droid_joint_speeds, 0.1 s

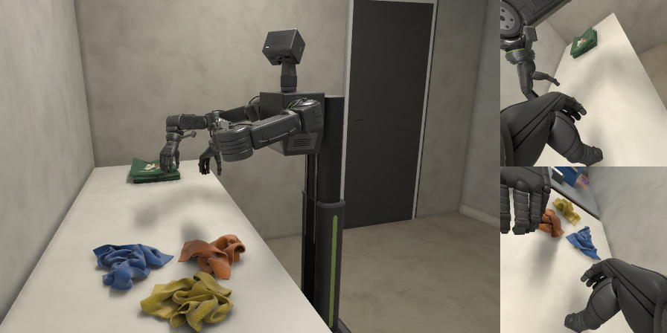R joints 65 53 -67 107 82 -65 -10, 503 -160 1018, -4 -8 -100, 51 85 -9, 56, tips 13 5 104, 18 74 105, 3 74 105, -11 74 102, -23 76 92. L joints 79 27 -90 128 55 -69 48, 357 -47 1019, -4 6 -100, -53 85 7, 56, tips 12 -5 105, 18 -74 105, 3 -74 105, -11 -74 103, -22 -74 92. Torso joints 793. Base. Camera 598 1284 1372, -28 -93 -24, -96 29 -2

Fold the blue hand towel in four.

[0.03, -0.05, -0.01, 0.00, -0.04, -0.03, 0.05, 0.30, 0.000, 0.000, 0.000, 0.000, 0.000, 0.000, 0.000, 0.000, 0.000, 0.000, 0.000, 0.000, 0.000, 0.000, 0.000, -0.01, 0.07, 0.00, 0.05, 0.00, 0.03, -0.02, 0.30, 0.000, 0.000, 0.000, 0.000, 0.000, 0.000, 0.000, 0.000, 0.000, 0.000, 0.000, 0.000, 0.000, 0.000, 0.000, 0.000, -0.026, 0.206, 0.00]
